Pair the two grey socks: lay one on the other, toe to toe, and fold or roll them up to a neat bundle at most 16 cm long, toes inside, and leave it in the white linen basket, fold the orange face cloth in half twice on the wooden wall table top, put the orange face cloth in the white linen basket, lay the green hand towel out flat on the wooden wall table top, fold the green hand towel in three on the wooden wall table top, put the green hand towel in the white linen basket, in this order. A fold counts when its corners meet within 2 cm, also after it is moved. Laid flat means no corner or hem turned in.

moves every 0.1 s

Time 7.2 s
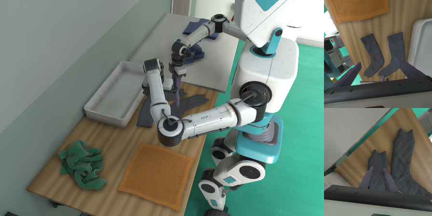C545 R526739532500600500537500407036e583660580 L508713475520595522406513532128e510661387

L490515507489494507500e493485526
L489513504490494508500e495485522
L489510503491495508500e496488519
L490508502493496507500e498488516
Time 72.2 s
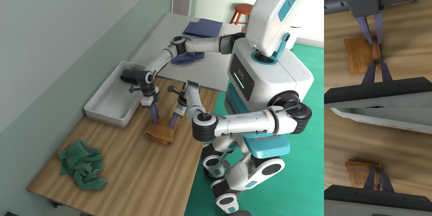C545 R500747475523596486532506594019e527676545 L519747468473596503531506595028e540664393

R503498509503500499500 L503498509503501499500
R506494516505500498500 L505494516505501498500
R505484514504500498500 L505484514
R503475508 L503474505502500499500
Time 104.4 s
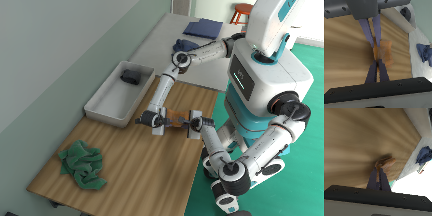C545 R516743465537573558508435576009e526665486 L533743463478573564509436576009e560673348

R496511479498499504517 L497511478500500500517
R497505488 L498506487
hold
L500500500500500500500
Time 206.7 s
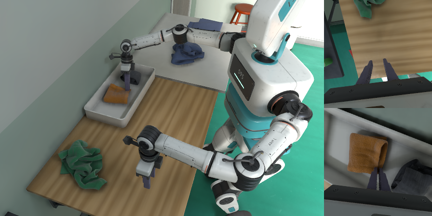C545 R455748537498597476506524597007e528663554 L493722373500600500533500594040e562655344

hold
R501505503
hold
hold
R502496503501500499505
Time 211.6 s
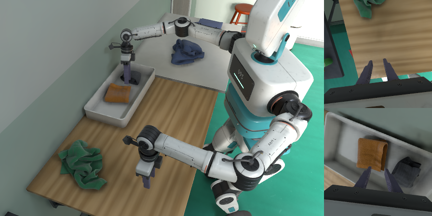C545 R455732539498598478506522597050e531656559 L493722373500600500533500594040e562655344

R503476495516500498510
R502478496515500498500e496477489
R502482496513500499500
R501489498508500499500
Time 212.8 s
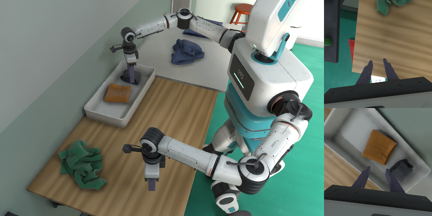C545 R463722532500600500468500595057e532645559 L496721370500600500493500600040e565655341

R517499486500469500497 L509500492500468500500
R518499486500469500500 L509500492500468500500
R518499487500469499500 L509499491500467500500
R517499486500469499500 L509499491501467500500
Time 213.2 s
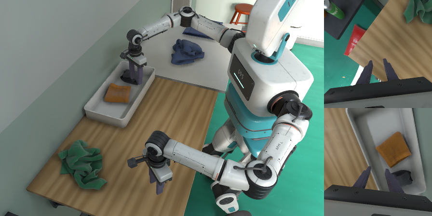C545 R471722526500600501428499569054e535644563 L500721366500600500446500584040e569655338

R517499486499469499497e506496506 L508499492501468500497
R518499486499469499500 L508499492500468500500
R518499486500470500500 L509499492500468500500e509495494
R517499487500470500500 L509499491500468500500e509497493
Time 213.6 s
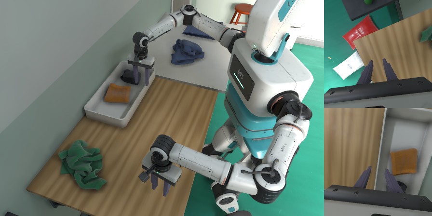C545 R479722520499600500404499529051e537643566 L504721362500600500413500549037e573654334

R517499486500469499496 L509499492500468500500e509500494
R517499486500469499500 L509500492500467499500e510498494
R518499486500469500500 L508500492500467499500e510499494
R517498487500469500500 L508498491500468500500
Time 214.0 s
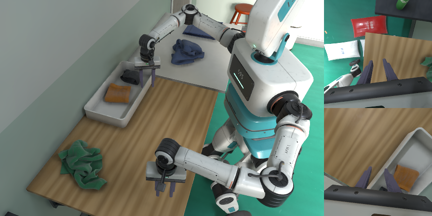C545 R486721514499600500402499481047e539643567 L508720359500600500400500501037e577654332

R517498487500469499497 L509499491500468500497
R518499486500469499500 L509499491500468500497
R518499486499469500500 L509499492500468500500
R517499486499469500500 L509499492500467500500
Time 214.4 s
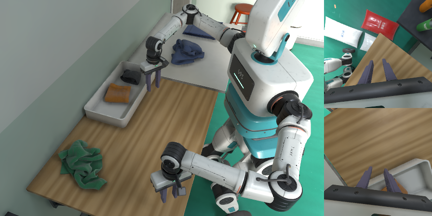C545 R494720508499600500422499437044e539643568 L512720355500600500412500453034e582654329

R517499486500469499497e498497497 L508500492500467500500
R517499486501469499500e498496497 L508500491500468500500
R517499486500469500500e498498497 L509500491500468500500
R518499486500470500500 L509499492500468500500
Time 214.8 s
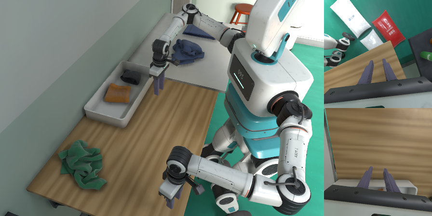C545 R502720502500600500460500408041e539642567 L516720351500600500445500416034e586654327

R517499486500470500497 L509499492500468500500
R517499487500469499500 L509499491500468499500
R517499487500470499500 L508499492500469499500
R514499489500476500500 L507499494500474500500
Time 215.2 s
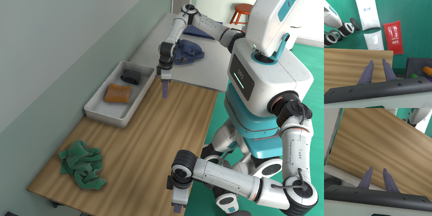C545 R510719496500600500504500400038e537642566 L519719348500600500490500401034e590654326

R510499492500482500500 L505500496500481500500
R506500496500490499500 L502500497500490500500
hold
hold
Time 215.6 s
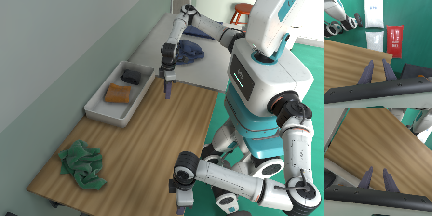C545 R512719495500600500517500401038e537642565 L520719347500600500503500400034e592655325

hold
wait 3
R499500501
hold
hold
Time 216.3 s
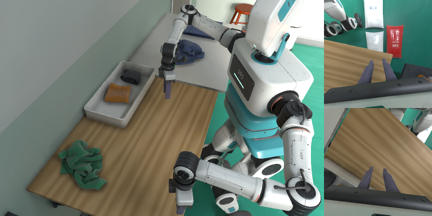C545 R512719495500600500517500401038e537642565 L520719347500600500502500400034e592655325

hold
B500500496
B500500485
B500500470
R501500501 B500500456
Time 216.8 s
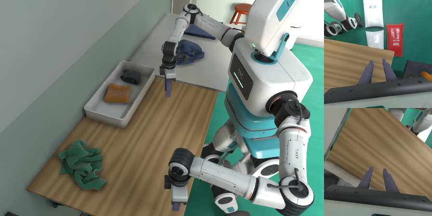C545 R513719500500600500512500401038e542642569 L515719352500600500498500400034e586655326

L499499502 B500500444
R500500501e502496502 B500500436
R500500501 B500500432
B500500432
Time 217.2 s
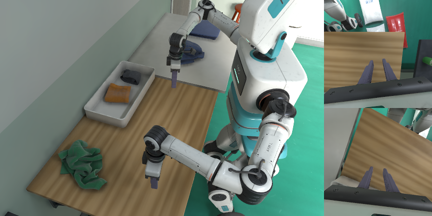C545 R523719520500600500493500400038e564641582 L496719374500600500479500402034e561654335

B500500436
B500500443
B500500454
B500500467
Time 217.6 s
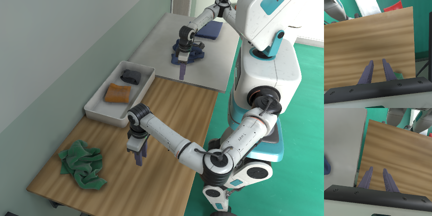C545 R535719536500600500476500403038e587641589 L483719397500600500462500408034e540654348

R499500499 L500501499 B500500483
L500501498
hold
hold
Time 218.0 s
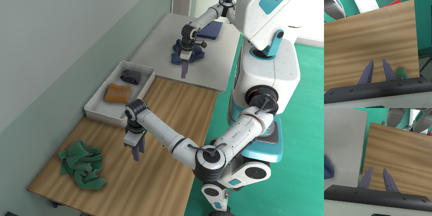C545 R537719538500600500473500404038e590641590 L481719400500600500459500409034e537655350

R500500500
hold
hold
L490504496501500501500
L478509492501500502500
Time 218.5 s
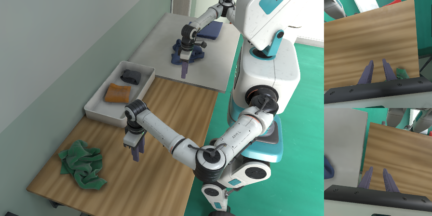C545 R537719538500600500473500404038e590641590 L480720400499600500459500409034e537655350

L467513487501501503500
L459516484502503504500
L454518483503503505500
L452519482502503505500
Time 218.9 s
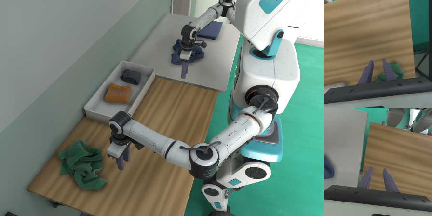C545 R537719538500600500473500404038e590641590 L463727393495600504456501410034e532657355

L452518482502503505500
L455517483502503506500
L463514486501503505500
L473510490500502504500
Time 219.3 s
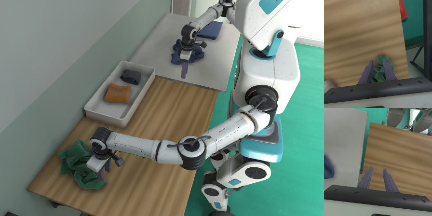C545 R537719538500600500473500404038e590641590 L444734385489599507452501412034e525661365

L485505495
hold
L499500500500500501500
L500500500
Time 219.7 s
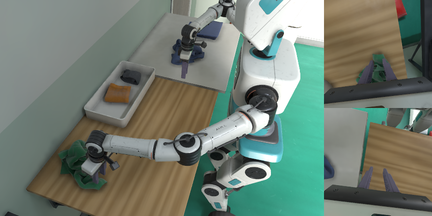C545 R537719538500600500473500404038e590641590 L440735384487599507452500413034e523662368

L500502500
L500509499
L500519499
L500524499
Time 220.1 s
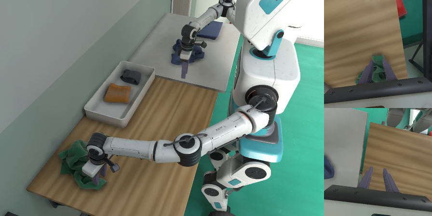C545 R537719538500600500473500404038e590641590 L440740384487599507452500412034e523664368

L500525500
L500524500
L500522499500500500493
L499514498
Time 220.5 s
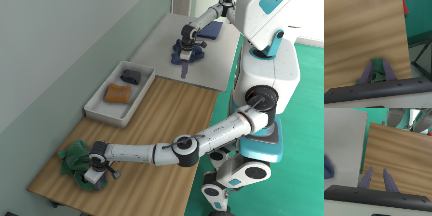C545 R537719538500600500473500404038e590641590 L441750384487599507452500412034e523669371

L499506498500500501490
L498506497500500501490
L499505495499500500490
L497506492499500501490
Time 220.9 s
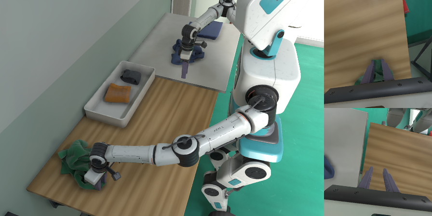C545 R538719538500600500473500404038e590641590 L440750383486599508452500412024e523669371

L496506490499500502490
hold
L500505495499500500490
L500505497499500500493
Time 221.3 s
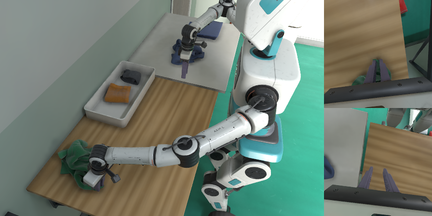C545 R537719538500600500473500404038e590641590 L439750381484598507451499413013e523669371

L501505498499500500494
L501506498
hold
hold
hold
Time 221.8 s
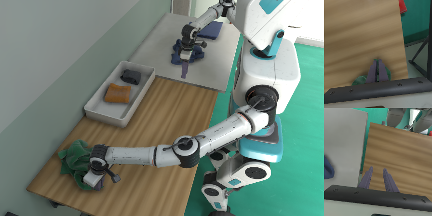C545 R537719538500600500473500404038e590641590 L439750381483598507452498413007e523669370

L504494500500500497500
R499500500500499500500 L508481501500500496500
R500500500 L510468504500500498490
L512459505500500499500
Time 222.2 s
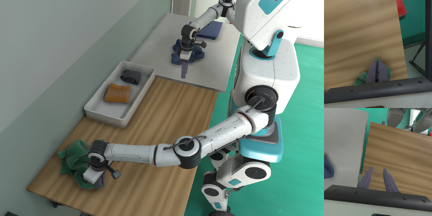C545 R537719538500600500474500404038e590641590 L441742382486599507451499413006e524665367

R499500501 L514457506502500499500
R497500502 L515457508503500498500
R495499504 L518457513505500498500
R494499506 L521456517508501498500e510484484
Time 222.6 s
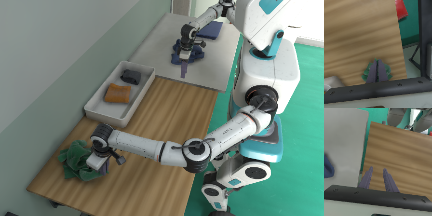C545 R536719539500600500474500404038e590641590 L448723386487599511452504413005e529658358

R492499508 L523457519510501497500e512486486
R489499509 L525457522512501496500e510489488
R488499510 L526458524513501496500e511493488
R488498511 L526457525514501496500e511493489
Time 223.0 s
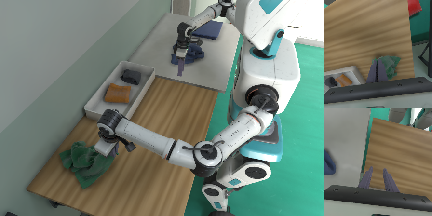C545 R532719543501600500474500404038e589641590 L459704395491596527451520415005e534653352

R488498511 L527457526514501496500
R488498511 L526457526514501496500
R489499510 L526457525514501496500
R489499510 L526457525514502496500
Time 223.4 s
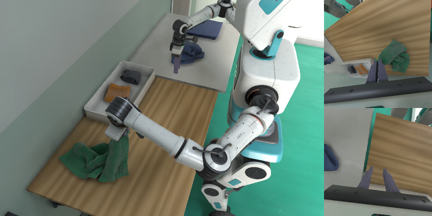C545 R526718548501600500474500404038e588642589 L470685407496588547451539422004e539650348

R489498510 L526458526513502496500
R489498510 L526459529513501497500
R490499509 L526461531513501497500
R492499508 L525463533513501496500
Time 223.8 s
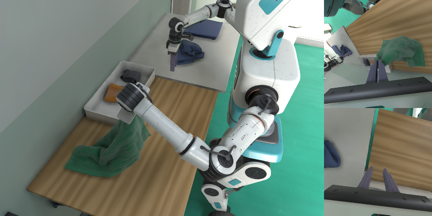C545 R521717552501600500474500404038e586642588 L482667419500578563452555432004e541649346

R493499506 L523465537513501496500
R494499505 L523467540512501497500e497495503
R496499504 L522470542511501497500e496495504
R497500503 L521472544510501497500e493495507
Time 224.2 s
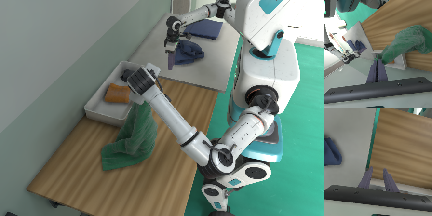C545 R519716554500600500474500404038e585642588 L492652437505566575454568443004e540647348

R498501502 L520475546510502497500e492495509
L519477547510501498500e490496511
L518478548509501497500
R500499500 L519478548509501497500
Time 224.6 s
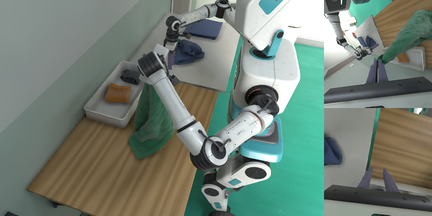C545 R518716554500600500474500404038e585642588 L500641458509555583456577453004e535645353

L518478548509501498500
L518478548509501498500
L518478548509501497500
L518478548509500497500
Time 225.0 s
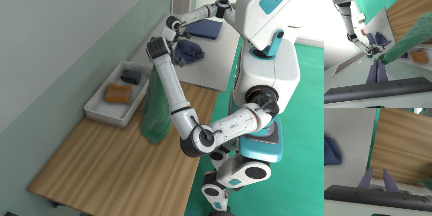C545 R518717554500600500474500404038e585642588 L508632479512544589458584464004e528642362

L518478547509500498500
L518480545508501498500e489490525
L514484537507501498500e492492520
L510487526506500498500
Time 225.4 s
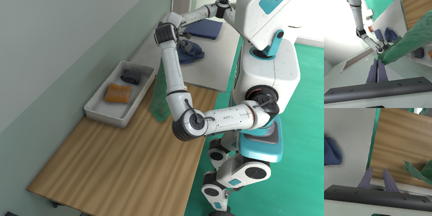C545 R518717555500600500474500404038e585642588 L515623499514534593461588474004e522638373

L505493513
hold
hold
hold
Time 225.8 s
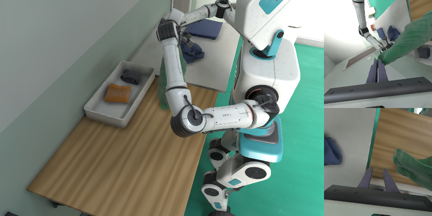C545 R518717554500600500474500404038e585642588 L516622502514531594461589476004e522637375

hold
hold
L500500500
hold
